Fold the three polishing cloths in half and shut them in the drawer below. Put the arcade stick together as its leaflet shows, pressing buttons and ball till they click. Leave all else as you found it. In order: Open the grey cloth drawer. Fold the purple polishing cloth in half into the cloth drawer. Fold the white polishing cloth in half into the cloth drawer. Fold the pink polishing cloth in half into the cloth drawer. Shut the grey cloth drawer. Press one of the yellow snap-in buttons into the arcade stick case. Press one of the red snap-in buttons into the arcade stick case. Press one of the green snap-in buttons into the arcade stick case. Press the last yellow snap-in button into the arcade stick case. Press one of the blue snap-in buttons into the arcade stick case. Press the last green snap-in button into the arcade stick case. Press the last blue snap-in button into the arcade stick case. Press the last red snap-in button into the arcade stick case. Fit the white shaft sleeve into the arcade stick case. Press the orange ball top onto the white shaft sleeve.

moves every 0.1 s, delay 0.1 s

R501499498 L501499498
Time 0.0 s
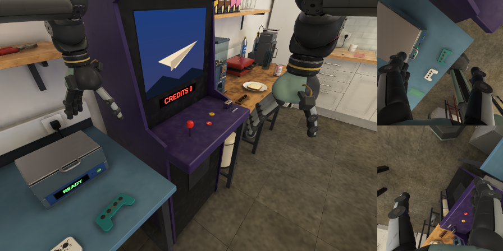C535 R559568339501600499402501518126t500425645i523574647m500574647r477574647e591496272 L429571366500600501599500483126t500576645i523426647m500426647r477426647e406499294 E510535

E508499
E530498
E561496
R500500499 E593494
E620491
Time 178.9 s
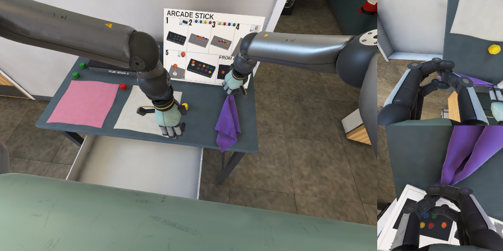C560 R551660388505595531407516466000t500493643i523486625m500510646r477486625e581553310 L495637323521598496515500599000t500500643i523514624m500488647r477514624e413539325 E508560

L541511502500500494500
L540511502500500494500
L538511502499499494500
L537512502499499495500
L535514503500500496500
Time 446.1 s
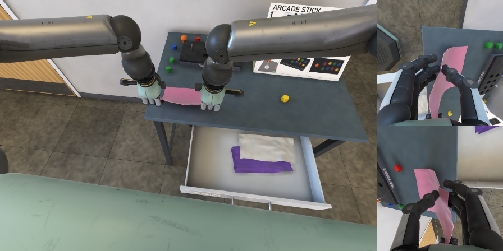C560 R521636352505595530486531406000t500489645i523515646m500507645r477514646e582538309 L470635359505595531514468594000t500511645i523486646m500493645r477486646e398551318 E508560

hold
hold
hold
hold
hold
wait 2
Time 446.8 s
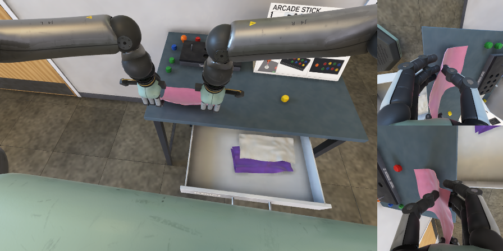C560 R521636352505595530486531406000t500489645i523515646m500507645r477514646e582538309 L470635359505595531514468594000t500511645i523486646m500493645r477486646e398551318 E508560

hold
hold
hold
hold
hold
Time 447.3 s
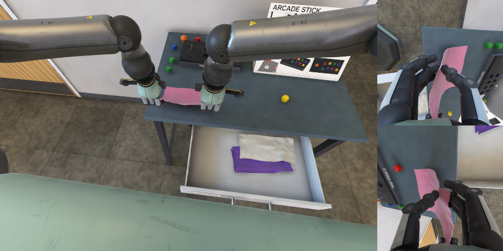C560 R521636352505595530486531406000t500489645i523515646m500507645r477514646e582538309 L470635359505595531514468594000t500511645i523486646m500493645r477486646e398551318 E508560

hold
hold
hold
hold
hold
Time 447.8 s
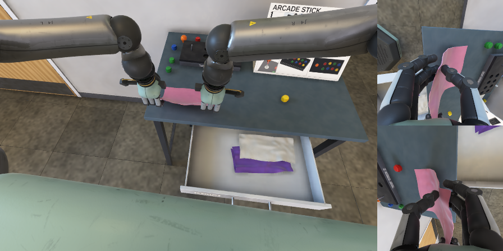C560 R521636352505595530486531406000t500489645i523515646m500507645r477514646e582538309 L470635359505595531514468594000t500511645i523486646m500493645r477486646e398551318 E508560

R501494499499500500500 L501495499498500500500
R501490500497500500500e500499500 L502490500497500501500e506489504
R502488501496500501500e501495499 L502487501496500501500e507484506
R503487501495500501500e500492499 L502486502495500501500e508484504
R502485501495500501500e497486499 L502485501495500501500e509482503
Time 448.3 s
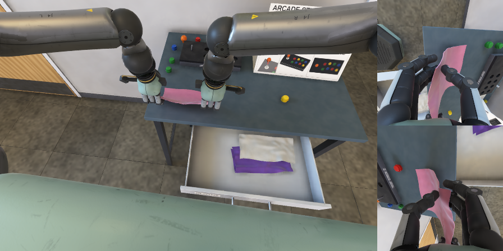C560 R521633352504596527486527405000t500489645i523515646m500507645r477514646e582537309 L470632360505596527514472595000t500511645i523486646m500493645r477486646e400547319 E508560

R501484501494500501500e495481498 L502483501495500501500e510479504
R502481501494500501500e494478497 L502481502494499501500e512477504
R503480501493500501500e494479497 L503480501493499501500e513477503
R504479501493500501500e495483497 L504479501492500501500e515476503
R505478500493500501500e497487497 L505478500492500501500e517475503
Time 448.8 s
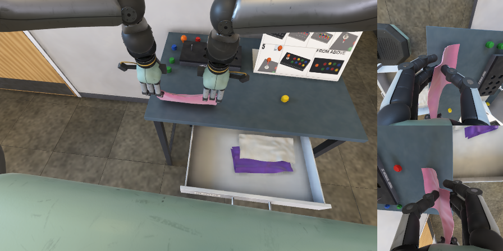C560 R522624353502599516485516402000t500489645i523515646m500507645r477514646e580526308 L471623361503599516514483598000t500510645i523486646m500493645r477486646e404535321 E508560

R506477497493500501500e498484496 L506476498493500501500e517475501
R508476495494500501500e499480493 L508475496495500501500e516475500
R510475492495499501500e503481492 L510475493496500501500e516475499
R512476490496500501500e507485492 L512476489496500501500e517475498
R515481487497500500500e509485491 L515480487496500501500e518478498
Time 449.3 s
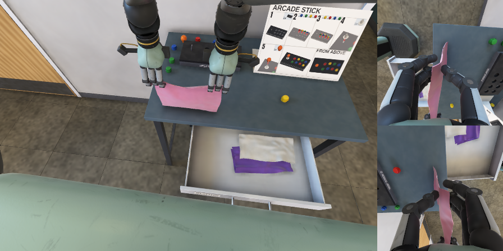C560 R525611351500600504485504401000t500489645i523515646m500507645r477514646e581516304 L475611359501600505515495599000t500510645i523486646m500493645r477486646e412521320 E508560

R518486484497500500500e512484488 L518485484e518480498
R521492481e518489488 L521492481499500500500e518481497
R523497478 L523497478499500500500e518486499
R525500476 L524499477e517494502
R525501476 L524501477
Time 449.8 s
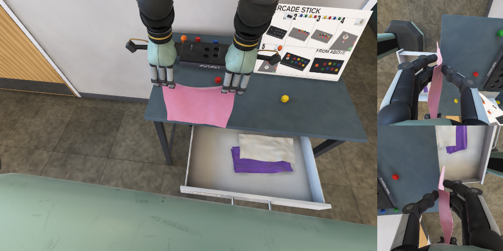C560 R537605341500600500485500401000t500489645i523515646m500507645r477514646e594509296 L486605349500600500515499599000t500510645i523486646m500493645r477486646e422510319 E508560

R524501477 L524502477
R524501477 L524501476
R523502477 L524501477
R523503476 L523502476
R522504476 L522504476
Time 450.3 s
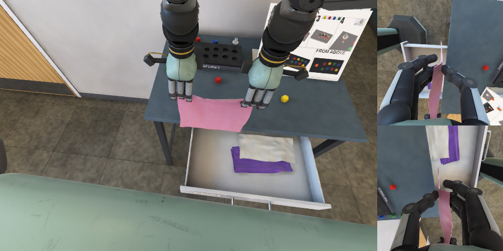C560 R548606330500600500485500401000t500489645i523515646m500507645r477514646e605510289 L498606338500600500515499599000t500510645i523486646m500493645r477486646e429510321 E508560

R520505476499500500500 L520506476499500500500
R517507478497500500500e515504488 L517507477497500500500
R514509478495500500500m500497499e512504491 L514509478495500500500
R511511478494500501500e509507494 L511510479495500501500
R509512479494500501500 L509511479495500501500
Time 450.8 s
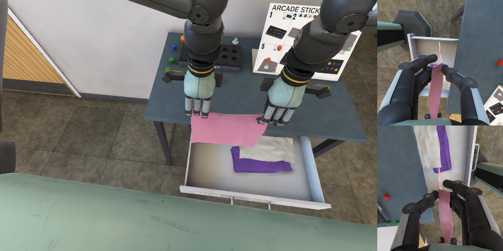C560 R559610318499600496485496401000t500490645i523515646m500507646r477514646e616512281 L508609326500600496515504599000t500510645i523486646m500493645r477486646e438513323 E508560

R508511480495500500500 L508512480495500500500e511508503
R507510482496500500500 L506511482496500500500
R505510482496500501500 L504511482496500500500
R503510483496500501500 L503510483496500500500
R500510486497500500500 L501509486497500500500
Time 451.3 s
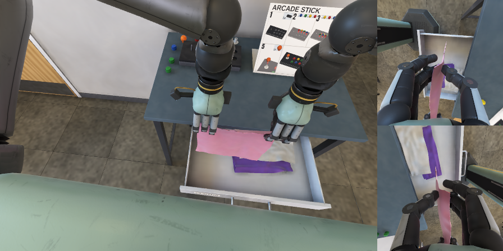C560 R563616307498599487485487402000t500490645i523515646m500507646r477514646e621517277 L512616315499599488514512598000t500510645i523486646m500493645r477486646e444517325 E508560

R499510487497500500500 L499509487497500500500
R498509488 L497509488497500500500
R497507489498500500500 L497508489
R497506489498500500500 L498507489498500501500
R498506491498500500500 L498506490
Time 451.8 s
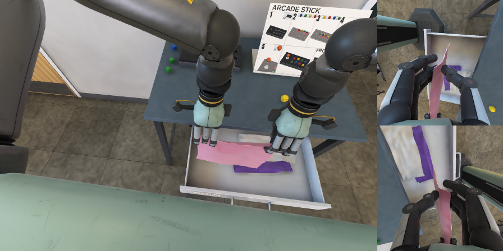C560 R563622300497598482485481403000t500490645i523515646m500507646r477514646e623521278 L513622308498598482514518597000t500510645i523486646m500493645r477486646e446522326 E508560

R499505493 L498505493499500500500
R498504494499500500500 L498504494
R498503495 L498503495499500500500
R498502496499500500500 L498502496
R499500497
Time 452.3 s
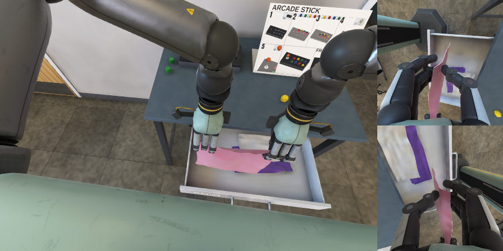C560 R563625297497598480485479403000t500490645i523515646m500507646r477514646e623522278 L512624305497598480514520597000t500510645i523486646m500493645r477486646e446524327 E508560

hold
hold
hold
hold
hold
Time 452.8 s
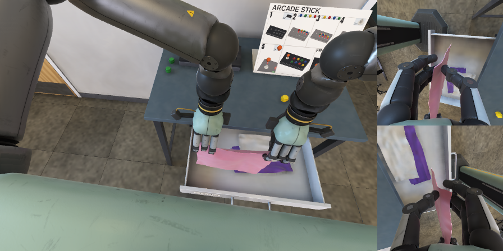C560 R563625297497598479485479403000t500490645i523515646m500507646r477514646e623523278 L512624305497598480514520597000t500510645i523486646m500493645r477486646e446524327 E508560

R498499500 L498499500
hold
R498499499 L498500499
hold
hold
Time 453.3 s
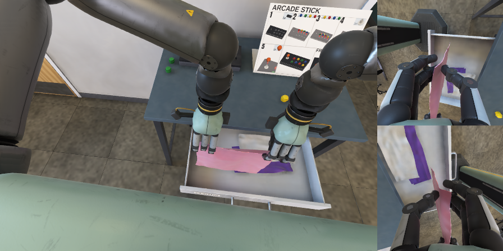C560 R563625297497598479485479403000t500490645i523515646m500507646r477514646e623522279 L512625305497598480514520597000t500510645i523486646m500493645r477486646e446524327 E508560

hold
hold
hold
hold
hold
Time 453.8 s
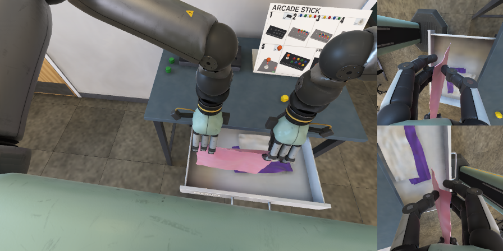C560 R563625297497598479485479403000t500490645i523515646m500507645r477514646e623522279 L512625305497598480514520597000t500510645i523486646m500493645r477486646e446524327 E508560

hold
hold
hold
hold
hold
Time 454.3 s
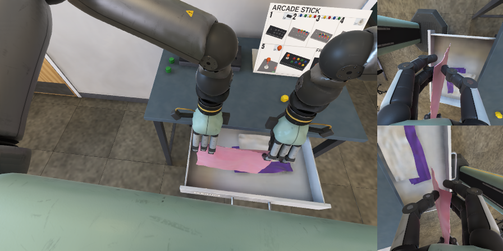C560 R563625297497598479485479403000t500490645i523515646m500507645r477514646e623522279 L512625305497598480514520597000t500510645i523486646m500493645r477486646e446524327 E508560

hold
hold
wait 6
R499504500501500500500 L498504500
R499510501 L499509500501500500500
R499513501502500500500 L499513501502500499500
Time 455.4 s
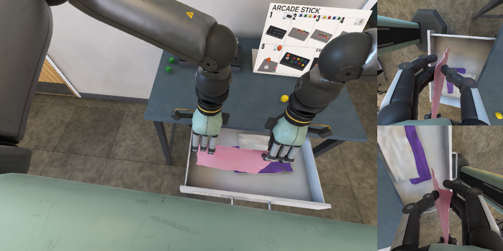C560 R563627297497598480485480403000t500490645i523515646m500507645r477514646e623523279 L512626305497598480514520597000t500510645i523486646m500493645r477486646e446525327 E508560

R499514502e497505506 L499515502502500499500
R499514504503500499500 L499514503502500500500
R500513506504500499500 L500512506503500500500
R500510508504500499500 L500511508504500499500
R501508511505500499500 L501509511505500499500
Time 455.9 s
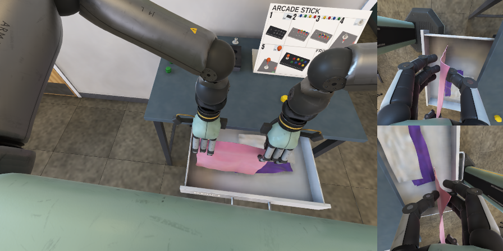C560 R563635300498599485485485402000t500490645i523515646m500507645r477514646e621527282 L512635308498599485514515598000t500510645i523486646m500493645r477486646e448530328 E508560

R501507512505500499500 L501507513505500499500
R501507513505500499500 L501507513505500499500
R501507514505500499500 L500508513506500499500
R501507514505500500500 L501508513506500499500
R501507512505500500500e501510501 L501507513505500499500
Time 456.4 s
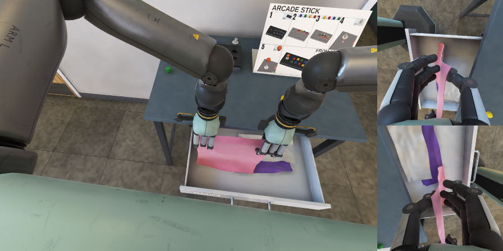C560 R564640308499600494485494401000t500490645i523515646m500507646r477514646e621530283 L513639316500600495515505599000t500510645i523486646m500493645r477486646e450531328 E508560

R502508512506500499500e502514501 L501508513505500499500e504501500
R501508512506500499500e501513502 L501509512505500499500
R501509512505500499500 L501509512505500499500
R501510512505500499500 L500510511505500499500
R501510512506500499500 L500510511506500499500
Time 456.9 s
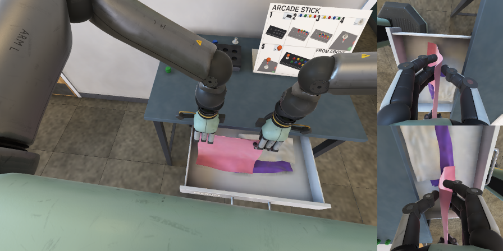C560 R565644315500600503485503401000t500490645i523515646m500507646r477514646e621534284 L514644323501600503515497599000t500510645i523486646m500493645r477486646e451532328 E508560

R500510510506500499500 L500510511506500499500
R501510510505500499500 L500510511505500499500
R501510511505500499500 L501510510505500499500
R501510511505500499500 L501511510505500499500
R501509509505500499500 L500510510505500499500
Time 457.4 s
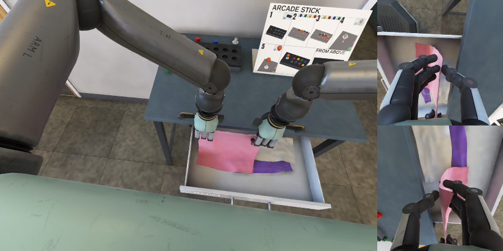C560 R566650322502599512486513402000t500490645i523515646m500507646r477514646e621538286 L515650329503599513515487598000t500510645i523486646m500493645r477486646e453536329 E508560

R500507507504500500500 L500507508504500500500
R500503504 L499503504
R500500501501500500500 L499501500501500500500
hold
L498499499
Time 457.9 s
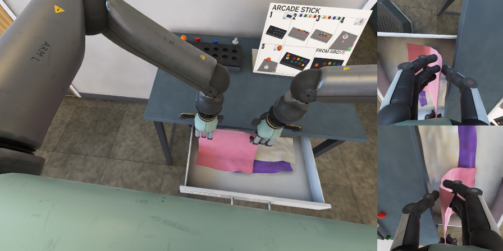C560 R567653325502599517486517402000t500490645i523515646m500507646r477514646e621541286 L516653333503598517514482597000t500510645i523486646m500493645r477486646e455538329 E508560

hold
hold
hold
hold
hold
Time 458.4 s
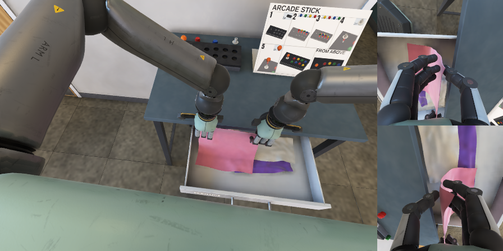C560 R567653325502599517486517402000t500490645i523515646m500507646r477514646e621541286 L516653333503598517514482597000t500510645i523486646m500493645r477486646e455538329 E508560

hold
hold
hold
hold
hold
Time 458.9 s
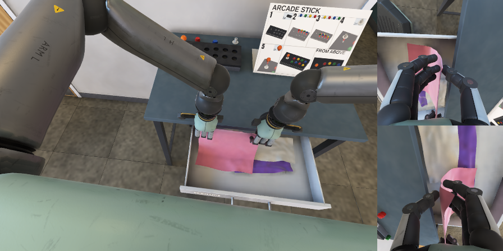C560 R567653325502599517486517402000t500490645i523515646m500507646r477514646e621541286 L516653333503598517514482597000t500510645i523486646m500493645r477486646e455538329 E508560

hold
hold
hold
hold
hold
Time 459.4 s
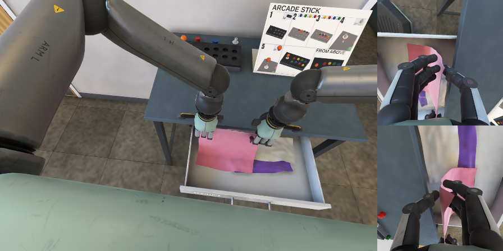C560 R567653325502599517486517402000t500490645i523515646m500507646r477514646e621541286 L516653333503598517514482597000t500510645i523486646m500493645r477486646e455538329 E508560

hold
hold
hold
hold
hold
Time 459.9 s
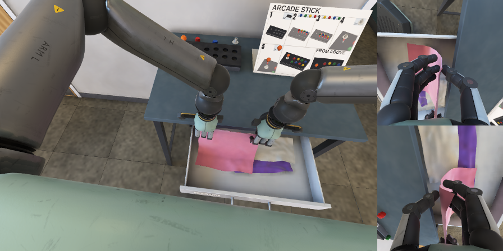C560 R567653325502599517486517402000t500490645i523515646m500507646r477514646e621541286 L516653333503598517514482597000t500510645i523486646m500493645r477486646e455538329 E508560

hold
hold
hold
hold
hold
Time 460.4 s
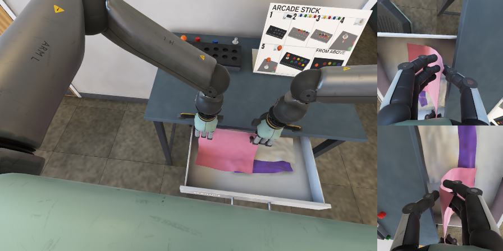C560 R567653325502599517486517402000t500490645i523515646m500507646r477514646e621541286 L516653333503598517514482597000t500510645i523486646m500493645r477486646e455538329 E508560

hold
hold
hold
hold
hold
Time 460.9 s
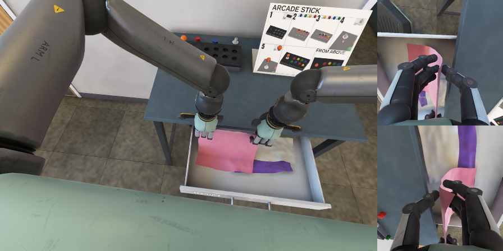C560 R567653325502599517486517402000t500490645i523515646m500507646r477514646e621541286 L516653333503598517514482597000t500510645i523486646m500493645r477486646e455538329 E508560

hold
hold
hold
hold
hold
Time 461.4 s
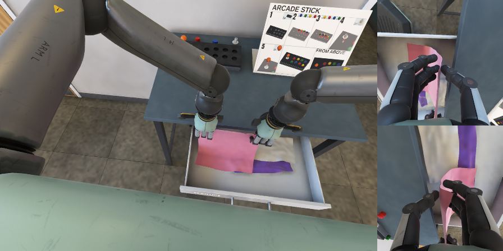C560 R567653325502599517486517402000t500490645i523515646m500507646r477514646e621541286 L516653333503598517514482597000t500510645i523486646m500493645r477486646e455538329 E508560

hold
hold
hold
hold
hold
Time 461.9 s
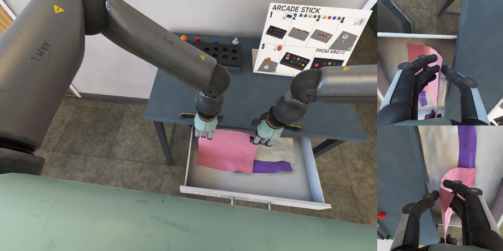C560 R567653325502599517486517402000t500490645i523515646m500507646r477514646e621541286 L516653333503598517514482597000t500510645i523486646m500493645r477486646e455538329 E508560

hold
hold
hold
hold
hold
